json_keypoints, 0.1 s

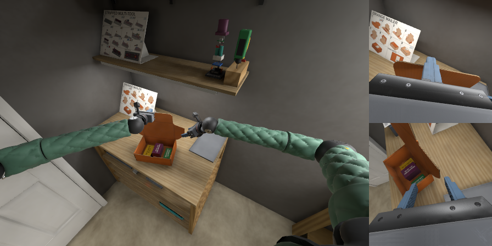R 763 -131 218, 51 51 -69, 68 -73 -3, 65. L 883 83 331, 91 -31 -26, -32 -95 0, 0. Base. Camera 149 -15 852, 74 -12 -66, -16 -99 0
{"right": {"points": [701.3, -192.1, 301.1, 734.1, -100.2, 219.5, 791.9, -161.9, 217.0]}, "left": {"points": [772.9, 120.4, 362.0, 879.5, 73.9, 330.8, 885.9, 92.9, 330.8]}, "base": [0.0, 0.0, 0.000]}

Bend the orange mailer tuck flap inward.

{"right": {"points": [700.5, -191.7, 302.1, 733.2, -99.8, 220.4, 791.1, -161.5, 218.0]}, "left": {"points": [752.5, 125.3, 349.9, 859.6, 79.7, 319.0, 865.8, 98.7, 319.1]}, "base": [0.1, 0.0, 0.000]}
